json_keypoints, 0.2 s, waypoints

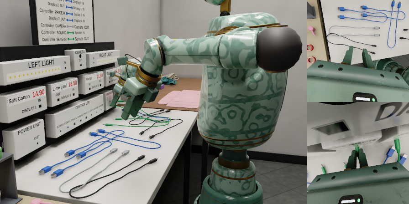R 585 -340 69, 47 -7 -88, -15 -99 0, 10. L 361 351 202, 43 -26 -87, -50 -87 1, 28. Base. Camera 197 1179 425, 11 -97 -22, -99 -11 0
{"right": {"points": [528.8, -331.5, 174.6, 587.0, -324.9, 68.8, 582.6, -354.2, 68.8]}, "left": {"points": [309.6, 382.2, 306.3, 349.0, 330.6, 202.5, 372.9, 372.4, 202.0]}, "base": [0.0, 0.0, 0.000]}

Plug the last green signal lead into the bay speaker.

{"right": {"points": [542.5, -334.9, 175.3, 600.3, -334.0, 69.6, 597.3, -353.8, 69.7]}, "left": {"points": [311.0, 381.6, 306.3, 349.7, 330.1, 202.2, 373.7, 371.8, 201.6]}, "base": [0.1, 0.0, 0.000]}
